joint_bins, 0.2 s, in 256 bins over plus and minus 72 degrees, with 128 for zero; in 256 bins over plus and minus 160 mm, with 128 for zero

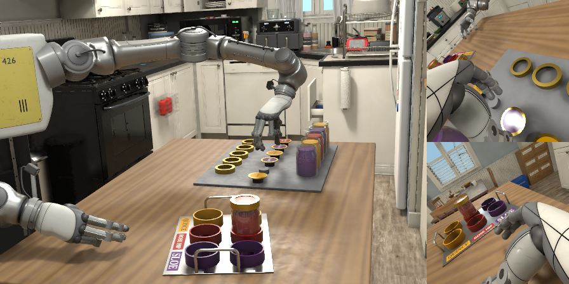R joints 44 34 -68 100 16 -21 113, 624 99 44, -12 88 -47, 99 13 0, 76, tips 11 5 134, 25 97 135, 7 97 135, -11 43 71. L joints 22 93 -34 66 137 -86 -101, 432 692 80, 1 -2 -100, -24 97 -2, 63, tips 12 -11 134, 25 -91 136, 7 -91 135, -11 -44 72. Torso joints 748. Base. Camera 1614 -246 484, -82 51 -25, 54 84 -6

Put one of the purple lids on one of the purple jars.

128 128 128 128 128 128 128 186 128 128 128 128 128 128 128 128 128 128 128 128 128 127 128 127 127 128 128 155 128 128 128 128 128 128 128 128 128 128 128 128 128 128 128 128
